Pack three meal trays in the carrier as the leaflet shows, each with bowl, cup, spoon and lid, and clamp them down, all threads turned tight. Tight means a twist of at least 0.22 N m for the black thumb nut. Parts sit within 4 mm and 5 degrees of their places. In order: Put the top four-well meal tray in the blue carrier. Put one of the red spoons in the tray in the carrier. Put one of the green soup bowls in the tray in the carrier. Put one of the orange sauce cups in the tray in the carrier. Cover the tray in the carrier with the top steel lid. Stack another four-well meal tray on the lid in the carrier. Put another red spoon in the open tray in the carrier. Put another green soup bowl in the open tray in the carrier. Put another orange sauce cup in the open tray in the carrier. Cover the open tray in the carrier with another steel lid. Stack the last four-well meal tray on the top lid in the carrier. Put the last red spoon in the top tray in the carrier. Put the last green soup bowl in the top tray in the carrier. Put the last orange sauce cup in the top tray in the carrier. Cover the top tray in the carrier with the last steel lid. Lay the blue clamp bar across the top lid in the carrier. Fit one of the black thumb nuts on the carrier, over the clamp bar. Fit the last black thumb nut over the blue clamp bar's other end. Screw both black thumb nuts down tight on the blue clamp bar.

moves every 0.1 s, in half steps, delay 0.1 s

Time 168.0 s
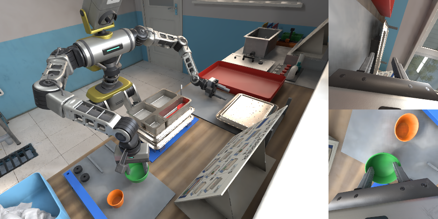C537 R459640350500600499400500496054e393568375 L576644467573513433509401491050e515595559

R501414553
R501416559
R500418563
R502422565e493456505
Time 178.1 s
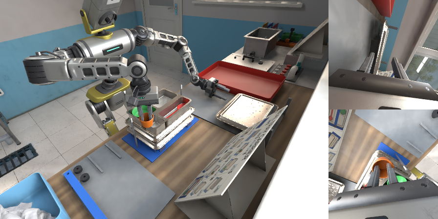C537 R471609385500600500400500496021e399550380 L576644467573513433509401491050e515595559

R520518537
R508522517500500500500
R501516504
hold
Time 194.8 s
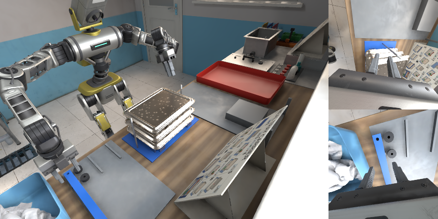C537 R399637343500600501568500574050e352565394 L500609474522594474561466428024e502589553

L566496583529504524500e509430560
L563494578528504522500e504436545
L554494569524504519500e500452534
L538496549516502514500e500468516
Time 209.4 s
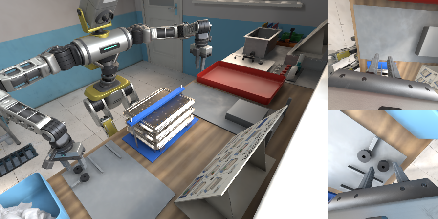C537 R392655361500600500400500496052e332571388 L536607481500600500561501421024e520573548

R500512500
R500506500
hold
hold
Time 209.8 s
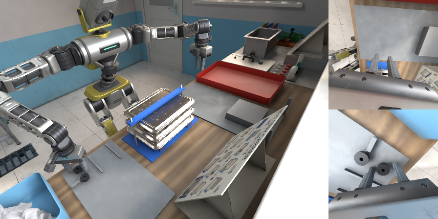C537 R392658361500600500400500496052e333571387 L536607481500600500561501421024e520573548

R500500500500500500460
R500500500500500500460
R500500500500500500460
R500500500500500500490
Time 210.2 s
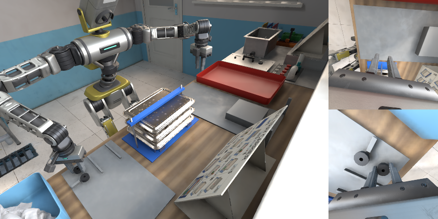C537 R392658361500600500400500496032e333571387 L536607481500600500561501421024e520573548

R500500500500500500490
R500500500500500500490
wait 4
R500488500
R502474502
R507458507500502500500
R518446516500504500500
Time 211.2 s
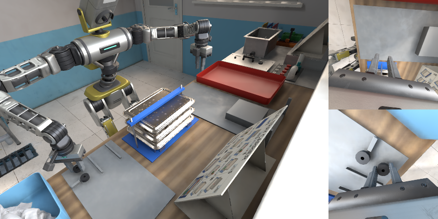C537 R393655361500600500400500496032e332571388 L536607481500600500561501421024e520573548

R538438533500506500500e507484495 Le502500500
R555438547500510502500
R564440554500512502500
R567446559502514500500
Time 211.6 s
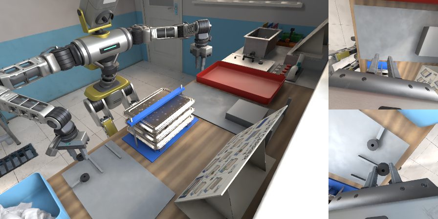C537 R400642368500600499400500501032e333568387 L536607481500600500561501421024e520573548

R569450561500514498500
R571450561500514500500
R571450561502514500500e569468478
R571452561502514500500e571462483
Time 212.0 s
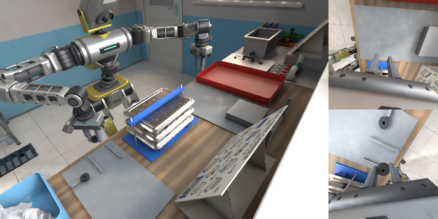C537 R415631381500600499401500511032e344564382 L536607481500600500561501421024e520573548

R571454561500514500500
R573456562500514500500
R575456560500516498500
R575460560500516498500
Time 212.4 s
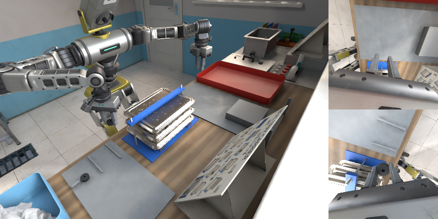C537 R431620395499600499402500521032e362556379 L536607481500600500561501421024e520574548

R577464562500516500500
R579468560500516500500e595470516
R581472561500516498500e594472524
R583476561500516498500e593478530
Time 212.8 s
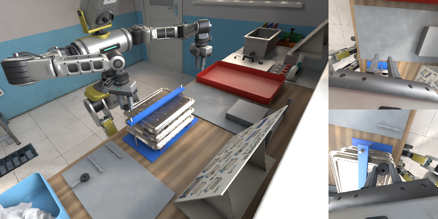C537 R448612408499600499406500533032e382550381 L536607481500600500561501421024e520573548

R583480561502516498500e592484536
R585484561500516498500e589486543
R585488561500518498500e587490549
R585488561500518500500
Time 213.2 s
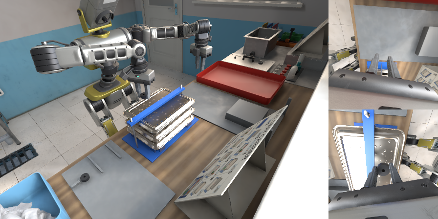C537 R469607423500600499411500546032e407545392 L536607481500600500561501421024e520573548

R585490559500516500500
R585492559500516498500
R585492559500518498500
R586492557500518498500
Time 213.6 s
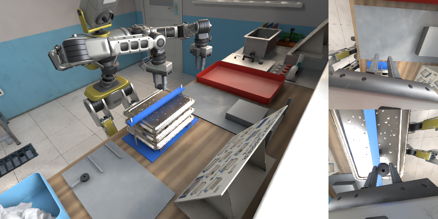C537 R487605436500600500418500558032e425546407 L536607481500600500561501421024e520573548

R578496552500516498500
R565502544498512498500
R545508530498508500500
R524512515500506500500
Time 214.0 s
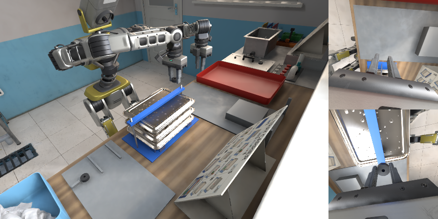C537 R502605446500600500425500566032e434549421 L536607481500600500561501421024e520573548

R510508503
hold
hold
R500500500
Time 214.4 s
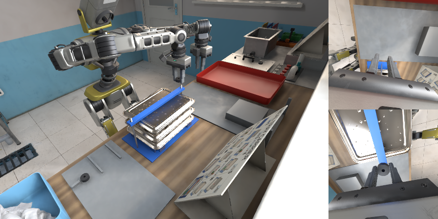C537 R505606448500600500427500568032e437551425 L536607481500600500561501421024e520573548

R502500500
R505508505500498500500
R511516509
R515522512500496500500
